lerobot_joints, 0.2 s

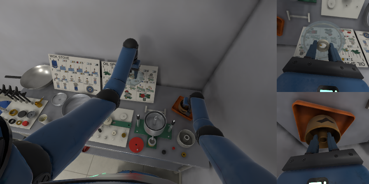R joints 4 34 37 0 -50 0, 674 -257 66, 34 -2 -94, 7 100 0, 30. L joints -6 47 57 0 -104 0, 687 156 300, 0 0 -100, 10 100 0, 39. Torso joints 835. Base. Camera 103 13 951, 58 10 -81, 17 -98 0
{"right_j1.pos": 4.0, "right_j2.pos": 33.7, "right_j3.pos": 36.7, "right_j4.pos": 0.0, "right_j5.pos": -50.4, "right_j6.pos": 0.0, "right_grip.pos": 32, "left_j1.pos": -5.6, "left_j2.pos": 47.5, "left_j3.pos": 56.9, "left_j4.pos": 0.0, "left_j5.pos": -104.4, "left_j6.pos": 0.0, "left_grip.pos": 41, "t1.pos": 834.6, "forward.pos": 0.0, "left.pos": 0.0, "turn_left.pos": 0.0}

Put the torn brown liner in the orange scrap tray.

{"right_j1.pos": 4.0, "right_j2.pos": 36.1, "right_j3.pos": 30.0, "right_j4.pos": 0.0, "right_j5.pos": -46.0, "right_j6.pos": 0.0, "right_grip.pos": 0, "left_j1.pos": -5.6, "left_j2.pos": 47.4, "left_j3.pos": 57.2, "left_j4.pos": 0.0, "left_j5.pos": -104.6, "left_j6.pos": 0.0, "left_grip.pos": 0, "t1.pos": 834.6, "forward.pos": 0.2, "left.pos": 0.0, "turn_left.pos": 0.0}
